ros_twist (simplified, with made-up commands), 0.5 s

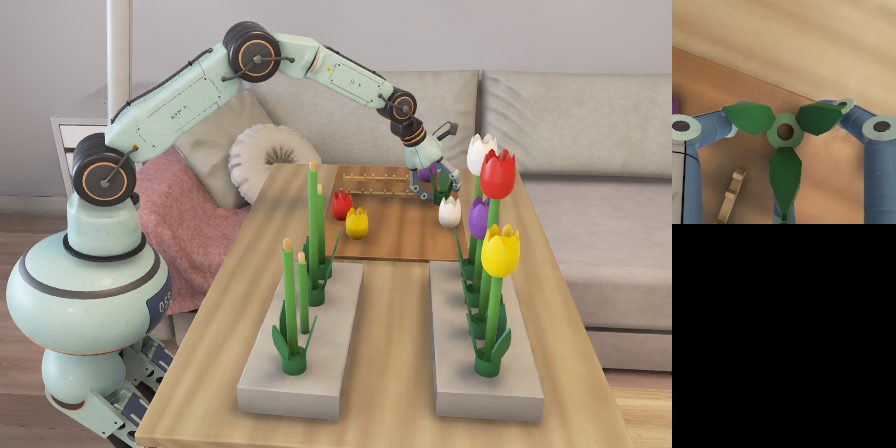R 666 295 55, 48 20 -86, -10 -96 -28, 57, tips 0 -36 146, 32 18 147, -32 19 147. Base. Camera 533 -1145 665, -8 89 -45, 100 8 -1

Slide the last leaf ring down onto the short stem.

twist: {linear: {x: 0.000, y: 0.000, z: 0.000}, angular: {x: 0.00, y: 0.00, z: 0.00}}
gripper: {position: 0.043}
thumb: {thumb_x: 0.000, thumb_y: 0.012, thumb_z: 0.001}
index: {index_x: -0.008, index_y: -0.004, index_z: 0.000}
middle: {middle_x: 0.007, middle_y: -0.004, middle_z: 0.000}
cmd_vel: {linear: {x: 0.000, y: 0.000}, angular: {z: 0.000}}
